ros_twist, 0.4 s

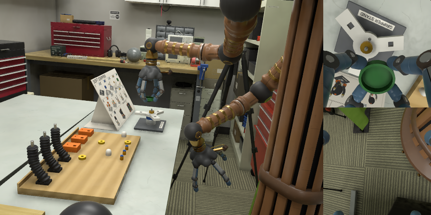R 361 16 620, 5 -52 -85, -13 84 -52, 195, tips 0 -110 179, 109 0 179, 0 109 179, -109 0 179. L 746 174 913, -1 0 -100, -85 -53 1, 54, tips 0 36 178, 36 0 177, 0 -38 178, -37 1 178. Base. Camera -601 907 1311, 82 -50 -28, -50 -86 7

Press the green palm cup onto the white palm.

right_twist: {linear: {x: 0.000, y: -0.001, z: 0.000}, angular: {x: 0.00, y: 0.00, z: 0.00}}
right_gripper: {position: 0.195}
right_thumb: {thumb_x: 0.000, thumb_y: 0.000, thumb_z: 0.000}
right_index: {index_x: 0.000, index_y: 0.000, index_z: 0.000}
right_middle: {middle_x: 0.000, middle_y: 0.000, middle_z: 0.000}
right_ring: {ring_x: 0.000, ring_y: 0.000, ring_z: 0.000}
left_twist: {linear: {x: 0.044, y: -0.070, z: -0.060}, angular: {x: 0.00, y: 0.00, z: 0.00}}
left_gripper: {position: 0.039}
left_thumb: {thumb_x: 0.000, thumb_y: 0.000, thumb_z: 0.000}
left_index: {index_x: 0.000, index_y: 0.000, index_z: 0.000}
left_middle: {middle_x: 0.000, middle_y: 0.000, middle_z: 0.000}
left_ring: {ring_x: 0.000, ring_y: 0.000, ring_z: 0.000}
cmd_vel: {linear: {x: 0.000, y: 0.000}, angular: {z: 0.000}}
